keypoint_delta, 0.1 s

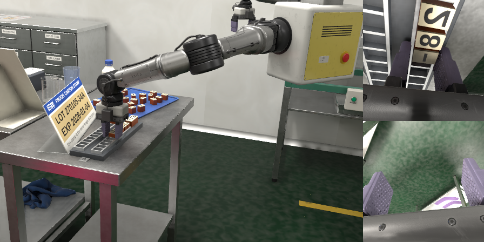R 318 272 2098, 0 100 0, 86 0 51, 94. L -204 527 1284, 0 100 0, 96 0 -28, 33. Base. Camera 572, 2 35 94, 100 -5 0

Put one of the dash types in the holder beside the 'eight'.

R500500500 L500500500508501499493501503 B500500500
